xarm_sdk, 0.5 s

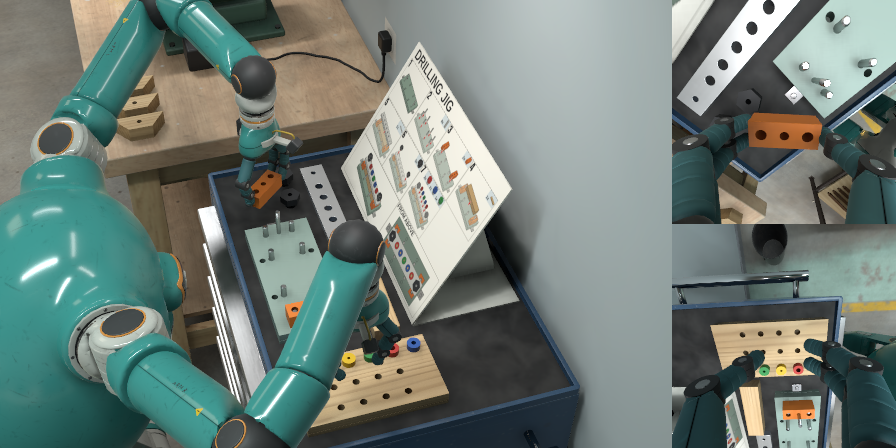R 371 -333 130, 1 1 -100, -100 9 -1, 43, tips 0 -30 146, 12 30 146, -12 29 147. L 381 142 84, 0 0 -100, -79 -62 0, 68, tips 0 43 145, 12 -42 146, -12 -42 146. Base. Camera 9 -1226 1313, 25 68 -69, 93 -36 -2
right.set_servo_cartesian([370.7, -333.1, 130.4, -179.7, 0.4, -95.3])
right.set_gripper_position(288)
right.move_thumb(0.0, -30.3, 145.8)
right.move_index(11.5, 29.5, 146.5)
right.move_middle(-11.5, 29.5, 147.0)
left.set_servo_cartesian([381.5, 141.8, 84.1, -179.7, 0.1, -51.9])
left.set_gripper_position(461)
left.move_thumb(0.0, 43.4, 145.4)
left.move_index(11.5, -42.1, 146.5)
left.move_middle(-11.5, -42.1, 146.5)
base.move(0.0, 0.0, 0.0)

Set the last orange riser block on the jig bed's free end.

right.move_thumb(0.0, -30.2, 145.9)
right.move_index(11.5, 29.9, 146.6)
right.move_middle(-11.5, 30.2, 146.5)
left.set_servo_cartesian([382.9, 85.7, 112.3, -179.8, 0.3, -86.9])
left.set_gripper_position(361)
left.move_thumb(0.0, 24.7, 142.4)
left.move_index(11.5, -26.4, 144.5)
left.move_middle(-11.5, -26.4, 144.5)
base.move(-0.1, 0.2, 0.0)
